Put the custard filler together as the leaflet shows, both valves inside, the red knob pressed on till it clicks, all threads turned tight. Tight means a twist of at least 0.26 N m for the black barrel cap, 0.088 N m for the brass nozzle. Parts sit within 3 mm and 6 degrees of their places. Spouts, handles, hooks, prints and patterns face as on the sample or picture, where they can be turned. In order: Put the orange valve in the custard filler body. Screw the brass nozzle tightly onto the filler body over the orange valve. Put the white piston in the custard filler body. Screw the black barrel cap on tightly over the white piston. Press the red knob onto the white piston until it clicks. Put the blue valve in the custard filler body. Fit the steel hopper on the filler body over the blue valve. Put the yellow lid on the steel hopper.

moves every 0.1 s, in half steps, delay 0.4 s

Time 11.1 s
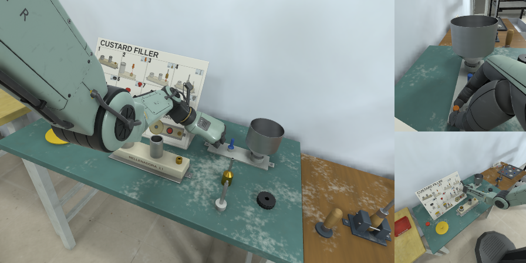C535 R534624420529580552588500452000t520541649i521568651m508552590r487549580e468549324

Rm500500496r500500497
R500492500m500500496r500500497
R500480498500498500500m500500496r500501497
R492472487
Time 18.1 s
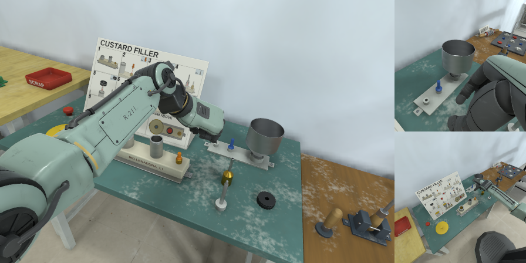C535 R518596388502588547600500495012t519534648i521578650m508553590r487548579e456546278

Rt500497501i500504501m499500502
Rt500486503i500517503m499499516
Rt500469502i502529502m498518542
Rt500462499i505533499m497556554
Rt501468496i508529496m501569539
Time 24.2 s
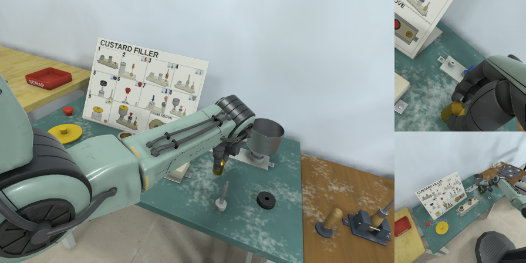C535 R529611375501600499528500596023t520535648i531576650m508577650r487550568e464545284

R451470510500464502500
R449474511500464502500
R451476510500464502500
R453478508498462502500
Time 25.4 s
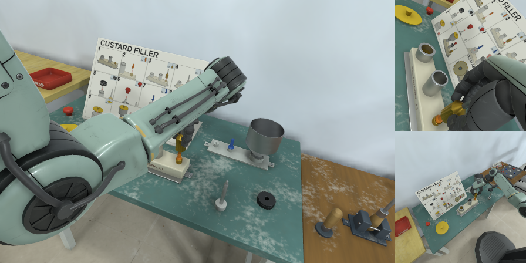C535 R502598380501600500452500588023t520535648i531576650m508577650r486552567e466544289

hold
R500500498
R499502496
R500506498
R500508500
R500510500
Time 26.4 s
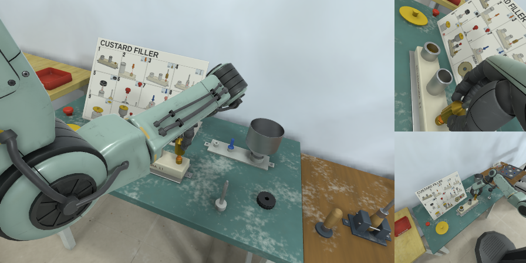C535 R501602380500600500449500586023t520534648i531576650m508577649r486552567e467544290

R500510500
R500510500t499516496
R500508500
R500508500
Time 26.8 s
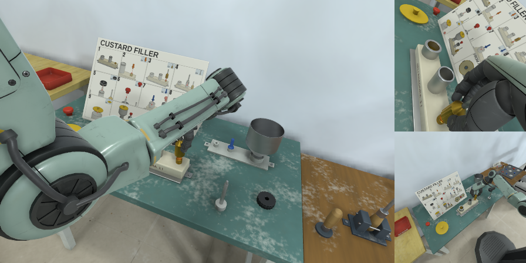C535 R501604380500600500449500586023t520534648i531576650m508577649r486552567e467544290

R500508500
R498508500
R500510500
R500510500
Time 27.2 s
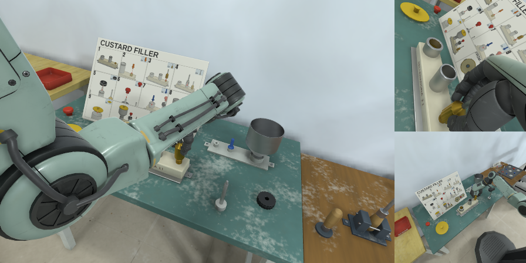C535 R502606380500600500449500586023t519534648i531576650m508577649r486552567e467544290

R500508500
R500508500
R500508500
R500508500
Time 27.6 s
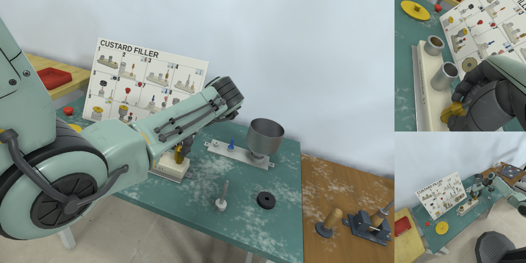C535 R501609380500600500449500586023t519534649i531576650m508577649r486552567e467544290

R500510500
R500510500
R500498500
hold
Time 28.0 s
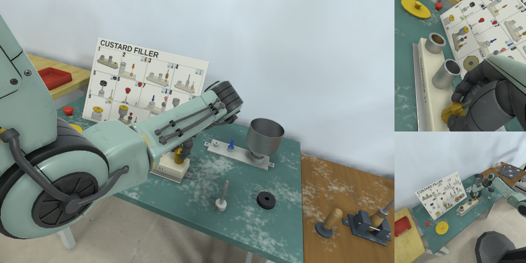C535 R501611380500600500449499586023t519534649i531576650m508577649r486552567e467544290

hold
hold
hold
hold
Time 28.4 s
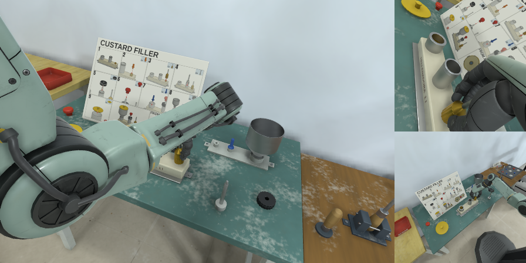C535 R501611380500600501449499586023t519534649i531576650m508577649r486552567e467544290

R500500500500506500500t501520494i499491497m500490496
R500500500500514500500t502529490i498487496m499486494
R500500500500530500500t502530490
R500500500500546500500t503531489i498486495m499484493
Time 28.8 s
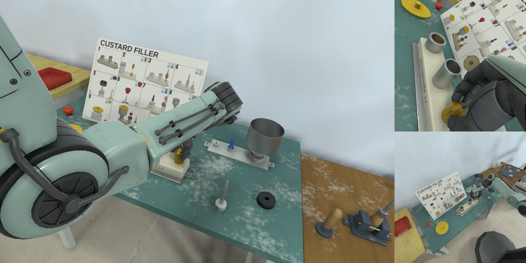C535 R501611380500600500449500586023t519534649i530576650m508577649r486552567e467544290

R500500500500554498500
R500500500500556498500
R502500500500556500500
R502500498500554500500
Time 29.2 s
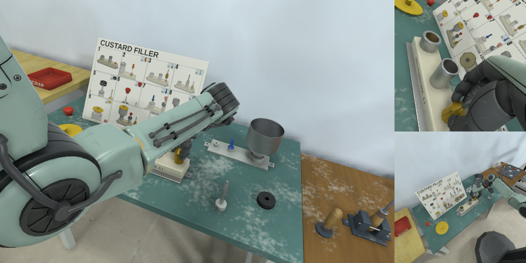C535 R501611380499600500465500594022t519535648i531575650m507576649r486552567e463545285

R502500498500548500500
R502500498500546498500
R502500498500546498500
R502500498500546500500
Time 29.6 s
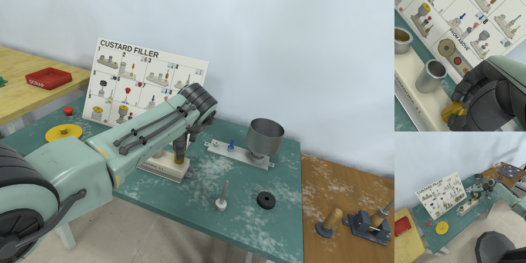C535 R501611380500600500507500600021t520535648i531575650m507576649r486552567e456546278

R502500498500546500500
R502500498500546500500
R502500498500546500500t500530489i497485495
R502500498498546500500
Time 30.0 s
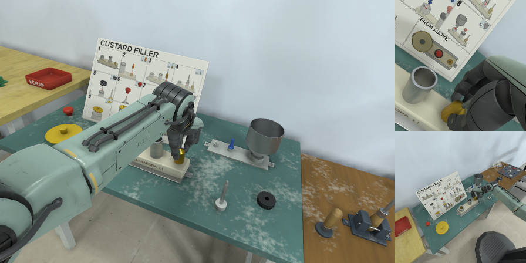C535 R501611380500600500538500593021t521535648i531576650m507576649r486552567e454546274

R502500498498550500500
R501500496498554498500
R503500495498556498500
R503500495498560500500
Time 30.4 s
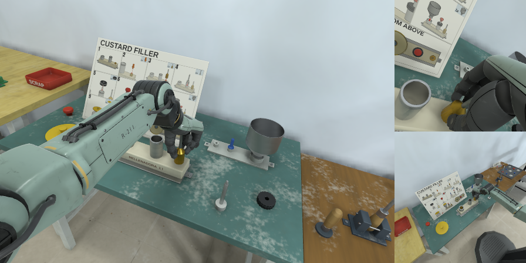C535 R501611380500600501568500573021t521535648i531576650m507576649r486552567e454546274

R501500496498566502500
R503500495498572500500
R503500495498578500500
R501500494496582501500
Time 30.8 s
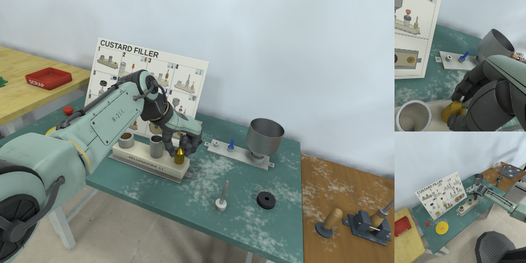C535 R501611380500600501591499541021t521535648i531576650m507576649r486552567e456546280

R501500494496586503500
R501500494496590503500
R501500494496590503500
R499500494496588503500t499531489m500486494
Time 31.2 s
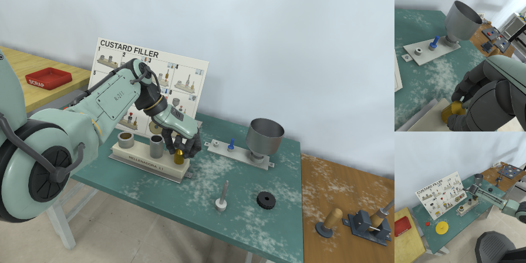C535 R501611380501600502599500488021t520535648i531575649m507575649r486552567e458544294

R499500494498586502500
R499500494498586502500
R499500494499586504500
R497500494499570504500
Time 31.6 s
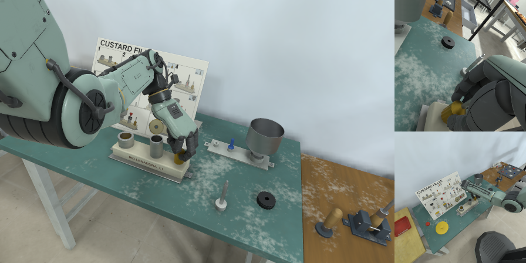C535 R502611380501600501564500423021t520535649i531575649m507575649r486552567e464535320

R497500494499546504500
R497500494499526504500
hold
hold
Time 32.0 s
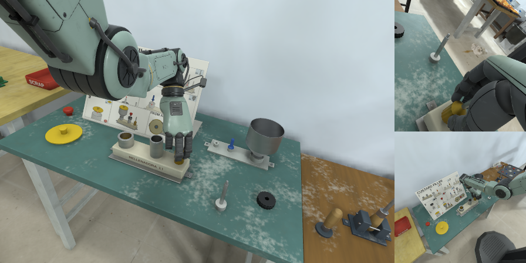C535 R502611380501600501505501400022t519534649i531574649m507576649r486552567e472526333

R500498498500500500500
hold
hold
hold
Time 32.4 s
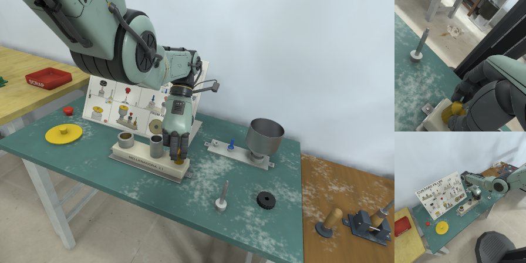C535 R502611380501600501488501401022t518534649i531574649m507575649r486552567e475524335

Rt503531489i498487496
Rt501521494i499491498m500490497
R498500498t500505499i500498499m500498499
R498500498500496502500t500499500i500501500m500500499
R498498498499494504500m500501500
R498496500499488504500i499501500m500501500
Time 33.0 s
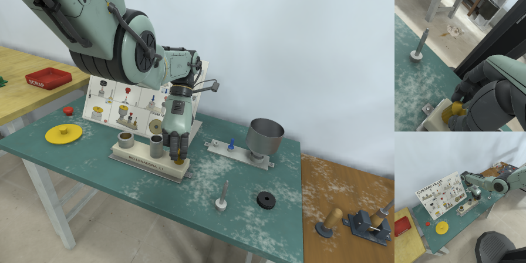C535 R502611380502600501488501401022t518534649i531574650m507576649r486552567e475524335

R498488500500476502500t500501499m500501500
R498484498500462500500t499498500i500504500m500504500
R500492498500440500500t500494499i500508499m500507500r500498504
R500498500500420500500t501495500i500507500r501497508
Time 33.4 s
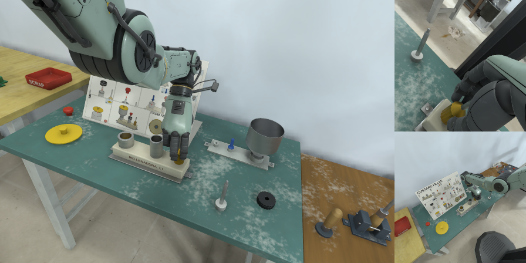C535 R502611380500600500493500400026t519531649i531576650m507577649r486552567e474524335

R500500500500414500500t501498500r501497508
R500502500500414500500m501501501r500499506
R500502500502414498500r500499504
R500500500502412498500r500500503
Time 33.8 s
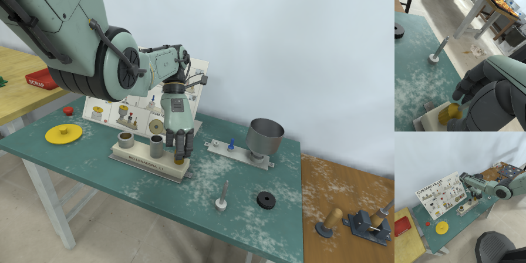C535 R502609380499600500537500407037t519527648i531583649m507584649r486550572e467531326

R500500500502412500500t500501500r500500502
R500502500502414500500
R500502500502416500500
R500502500502420500500
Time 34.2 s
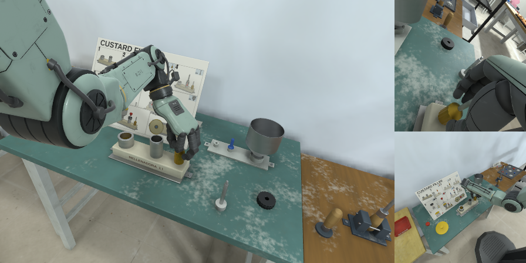C535 R502609380499600499586500450038t519527649i530584650m508585650r487548578e460540308

R500500500504426499500
R500500500504432499500
R500500502502440500500
R500502502502446502500
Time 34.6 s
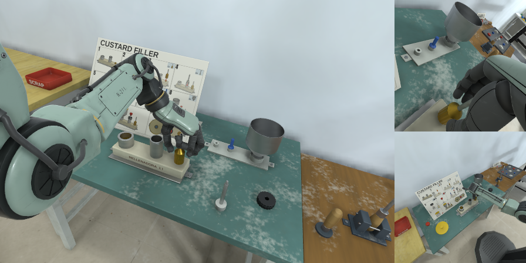C535 R502609380499600499600501504038t519528649i530584650m508585650r486549579e458544293

R500502502502448502500
R500500500502450500500
R500500500502452500500
R500500500502452502500
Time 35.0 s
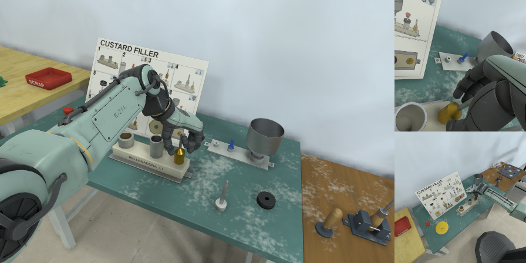C535 R502609380500600499586501552038t519528649i530584650m508585650r486549579e456546279

R500500500502452502500
R502500500502454500500
R502502500500454500500
R500502500500452500500
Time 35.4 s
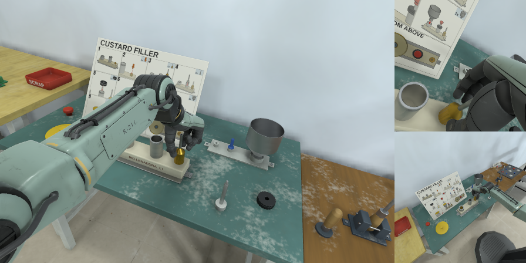C535 R502609380500600500556501583038t519528649i530584650m508585650r486549579e454546274

R500500500500452500500
R500498502500450500500
R500500500500446502500
R500500500500440502500
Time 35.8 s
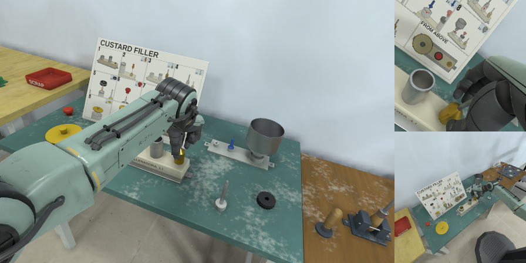C535 R502609380500600500522500598038t519528649i530584650m508585650r486549579e456546276

R500500500500438500500
R500500500500432500500
R500500500498424500500
R502500500498420500500
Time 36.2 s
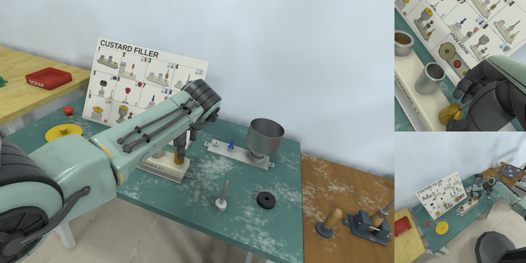C535 R501609380499600500486500599038t519528649i530584650m508585650r486549579e459546281

R500500500498414500500
R500500500498410500500
R500500500498408500500
R500500500498406500500
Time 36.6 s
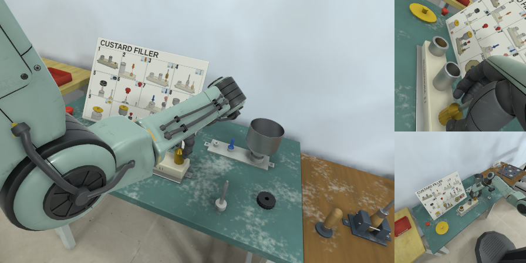C535 R501609380500600501437499577038t519528649i530584650m508585650r486549579e469543292

R500500500498408500500
R500500498498408498500
R500498498498408498500
R498498498498410498500m500499500
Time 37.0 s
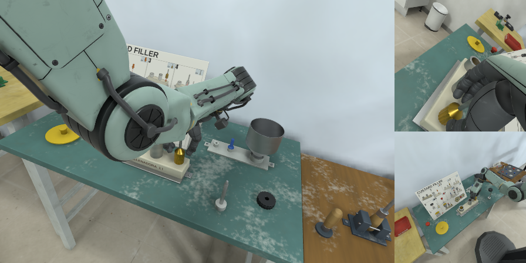C535 R501609380499600501400499510038t519528649i530584650m508585650r486549579e484533314

R498502500498424498500t500503500i500497500m500495500
R500510500498444498500t500505500i500496500m500494500
R502512498500464498500i500496500m500494499
R502510498500480498500t500499500i500496500m500494499
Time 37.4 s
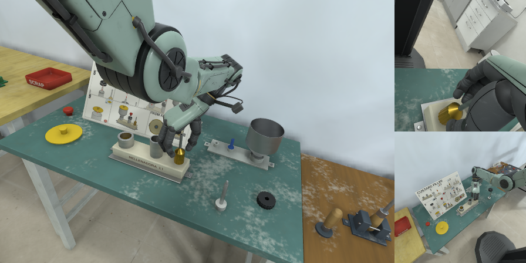C535 R501609380499600501418499443037t519528649i530584650m508584650r486549579e485524330

R500506498500490498500i500496500m500495500
Ri500496500m500499500
Ri500496500m500501500
Ri500496500
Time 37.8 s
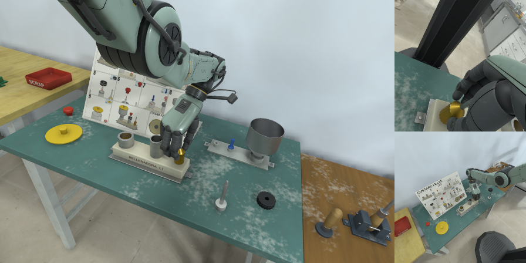C535 R501611380499600500438500422029t519531649i530580650m508578650r486549579e484520335

Rt501506499i500498499m500497499
R500500500500502500500t501514497i499495498m499493498r500500497
R500500500500508500500t501515497i499494498m499493498
R500500500498524500500t501516496i499492498m499492497r500500496
R500500500498542500500t502519495i499491497m500491496r500500497
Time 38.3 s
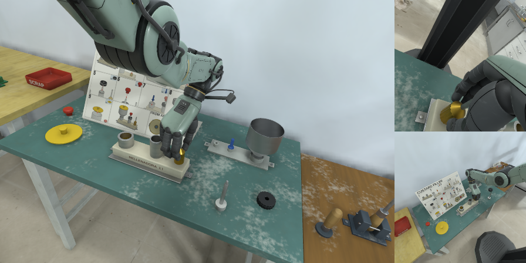C535 R501611380499600500440500420028t519530649i531576650m508577650r486549579e483520336

R500500500500562500500t502520494i498490497m500491496r500500497
R500500500502582500500t502521494m500490496r500500497
R500500500500592500500t502526492i498488496m499488495r500501497
R500500500500592500500t502529490i498486495m499486494r500501497
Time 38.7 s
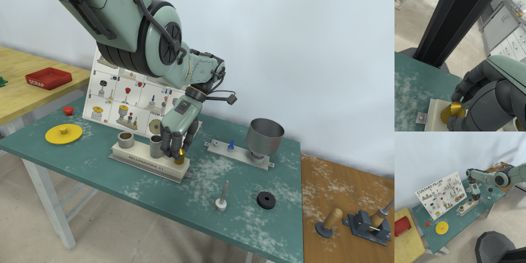C535 R501611380499600499430499429023t519533648i531575650m508575649r486549575e485520335

R500500500502592500500r500501497
R500500500502592500500r500501497
R500500500502594500500
R500500500502594500500
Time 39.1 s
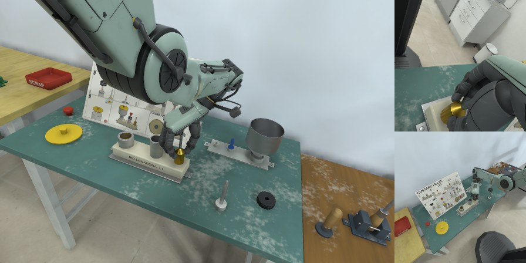C535 R501611380500600499403500475022t520533648i530575649m508574649r486549572e486527325

R500500500500590500500r500501499
R500500500500584500500
R500500500502580498500
R500500500502574498500
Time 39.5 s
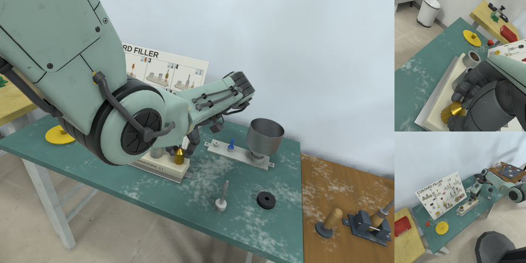C535 R501611380500600499410500544022t519534648i531575649m507574649r486550568e479538306

R500500500502564498500
R500500500502558498500
R500500500500556498500
R500498500500554498500
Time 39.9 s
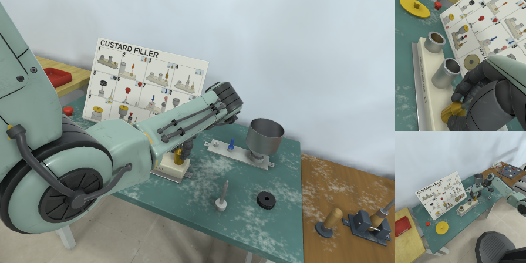C535 R502612380499600499463500593022t519534648i531575649m507574649r486551567e464545286

R500498500500548498500
R500500500500546500500
R500500498500546500500
R500498498500546498500
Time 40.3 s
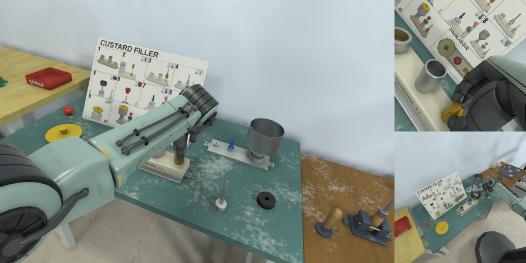C535 R502612380499600500502501600022t519534648i531575649m507574649r486551567e458546280

R500500500500546498500t501527491
R500500500500546500500
R500498498500546500500
R502500498500548500500
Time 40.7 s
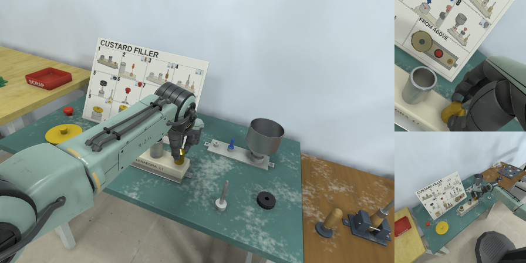C535 R502612380499600500538501592022t519534648i531575649m507574649r486551567e455546275

R500500500498550500500
R500498498498552500500
R500500498500554500500
R500500498500558500500
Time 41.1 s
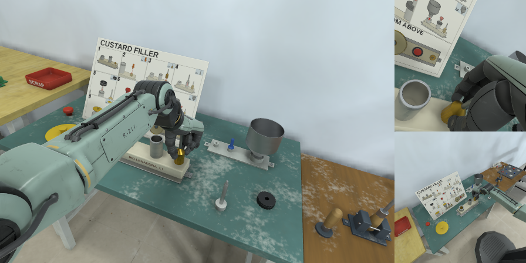C535 R502612380499600500571500570022t519534648i531575649m507574649r486551567e455546275

R500500498498566500500
R500500500498570502500
R500500498498576502500
R500500498498582500500
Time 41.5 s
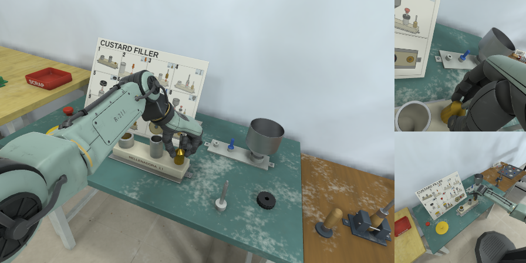C535 R502612380500600501594500535022t519534648i531575649m507574649r486551567e456546283

R500500498498586500500
R500500498498586502500
R500500498498586502500
R500500498498586500500
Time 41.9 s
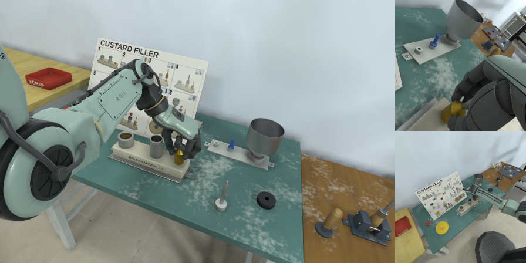C535 R502612380499600501598501479022t519534648i531575649m507574649r486551567e458543300

R500500500498586500500
R500500500498586502500
R500500500498586502500
R500498498500570502500
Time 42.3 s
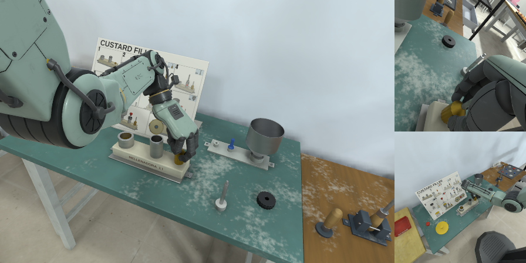C535 R502612380500600501564501423022t519534648i531575649m507574649r486551567e464535320

R500498498500544502500t500528490
R498498498500522500500
R498498498500508500500
hold
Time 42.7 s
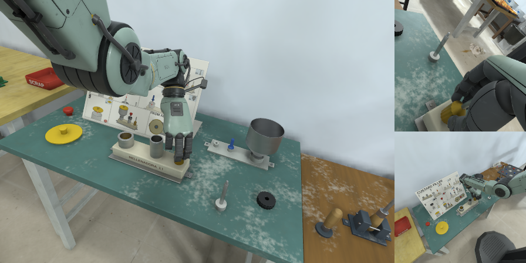C535 R502612380500600500511500401022t519534648i531575649m507574649r486551567e471526333

hold
R500500500500500500500
hold
hold
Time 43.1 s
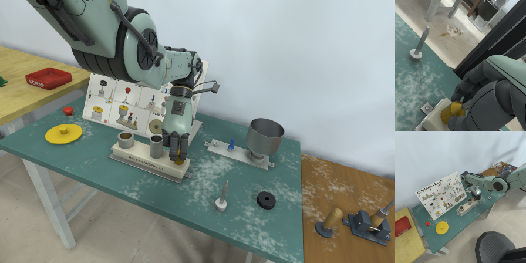C535 R502612380500600500488500401022t518533648i531574649m507574649r486551567e475523335

hold
R498498498500498500500t501523493i498489496m500489495
R498498498500496500500t500509498i499496499m500496498
R498498498500494500500t499500500i500501500m500501500
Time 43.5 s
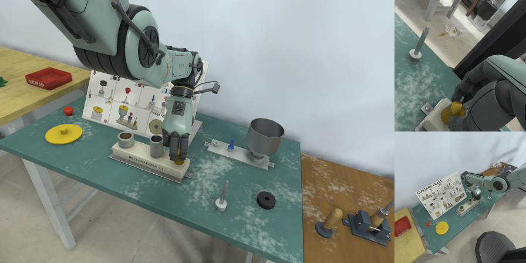C535 R502612380500600500487500401022t518534648i531574649m507574649r486551567e475523336

R498494500500490500500t499500500
R498488500500478500500t500500499i500501500m500501500
R500484500500464500500m500501500
R500490498502444500500t500498500i500502500m500503500
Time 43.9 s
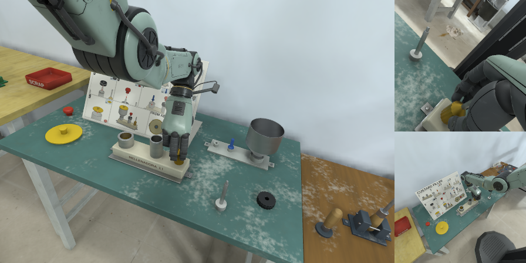C535 R502612380499600500489500401023t518532648i530575649m507575649r486551567e475523335

R500498500502424500500t500495500i500506500m500507500r500499503
R500500500500414498500t501496500i500507500m500507500r500499506
R500500500500414498500t501498500m501505500r500499506
R500500500502412500500t501500501r500499507
